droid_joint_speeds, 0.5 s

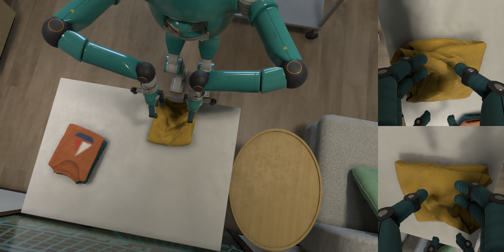R joints 120 57 -93 119 -101 66 91, 482 -64 91, 28 12 -95, -96 1 -28, 38, tips 0 -28 145, 12 27 147, -12 27 147. L joints 113 59 -86 120 -103 73 91, 476 78 87, 27 -8 -96, 96 3 26, 39, tips 0 29 146, 12 -28 147, -12 -28 147. Torso joints 404. Base. Camera 756 128 1179, -20 -4 -98, -17 98 -1

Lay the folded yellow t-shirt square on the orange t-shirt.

[-0.09, -0.27, 0.10, -0.97, 0.73, 0.23, -0.86, 0.69, 0.000, 0.000, 0.000, 0.000, 0.000, 0.000, 0.000, 0.000, 0.000, -0.02, -0.28, 0.05, -0.93, 0.65, 0.19, -0.71, 0.69, 0.000, 0.000, 0.000, 0.000, 0.000, 0.000, 0.000, 0.000, 0.000, 0.005, -0.001, 0.000, 0.000]
